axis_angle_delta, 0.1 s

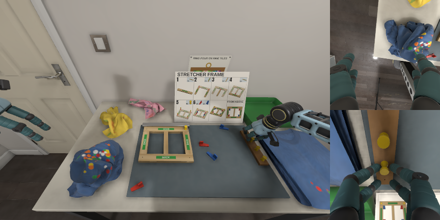R 446 -503 844, 24 -4 -97, 15 99 0, 16, tips 18 -16 131, 19 16 131, -19 17 131, -19 -16 131. L 399 371 1083, 0 0 -100, 0 -100 0, 112, tips 19 66 131, 19 -66 131, -19 -66 131, -19 66 131. Base. Camera 136 -12 1357, 74 -11 -66, -14 -99 0

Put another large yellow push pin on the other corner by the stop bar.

right gripper: 0.7; thumb: 0.0 0.5 0.0; index: 0.0 -0.5 0.0; middle: 0.0 -0.4 0.0; ring: 0.0 0.5 0.0
left position: 0.0 0.0 0.0
